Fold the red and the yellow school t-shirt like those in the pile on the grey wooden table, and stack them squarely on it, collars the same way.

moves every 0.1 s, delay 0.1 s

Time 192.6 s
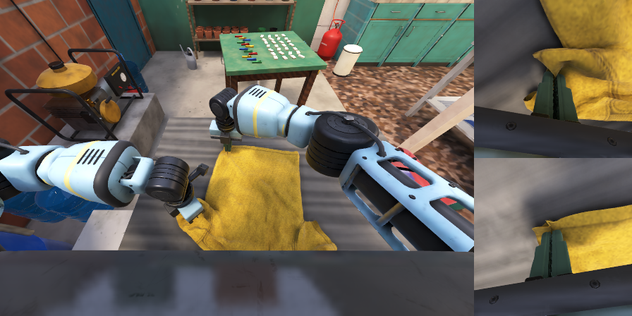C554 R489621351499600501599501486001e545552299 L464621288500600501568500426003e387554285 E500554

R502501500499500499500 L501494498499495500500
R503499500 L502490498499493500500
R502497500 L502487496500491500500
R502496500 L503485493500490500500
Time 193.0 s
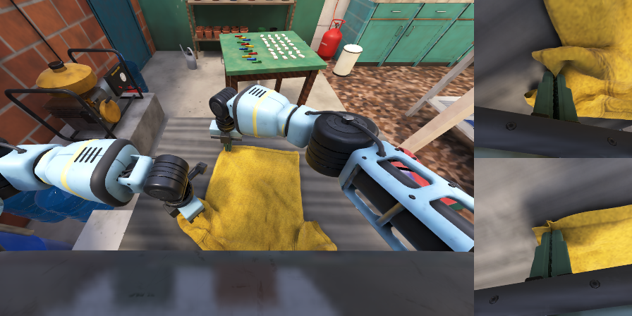C554 R490621351500600500599500486001e545552299 L464618286500600500574499432003e388553286 E500554

R502495499 L505483492500490500500
R503495499 L507483491500489500500
R503495499499500500500 L510483490500489500500
R504495500 L511485490500488500500
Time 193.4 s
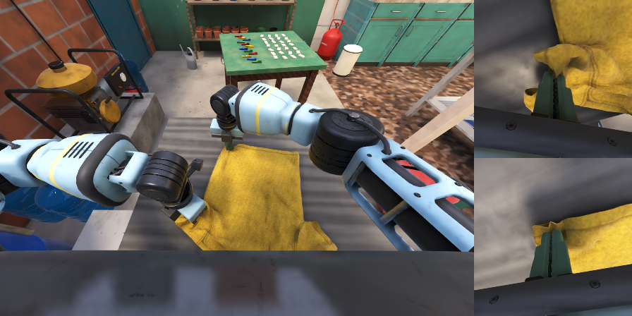C554 R491619351500600500599500486001e547551299 L467611283501600500583500445003e390551288 E500554

R505495500 L513486491500488500500
R505496499 L515487492500488500500
R505496499 L517488494500488500500
R506496499500500501500 L517490496500488501500e522495512
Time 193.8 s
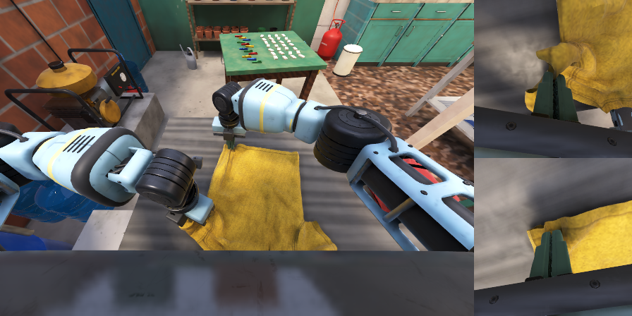C554 R493617350500600499599500486001e550550300 L473605279501600500592500460003e397550292 E500554

R506497499500500502500 L519492497500488502500e525494513
R506498499501500504500 L520494497500489503500
R506499499501500505500 L520495497501489504500
R506499499500500506500 L519497498501489504500
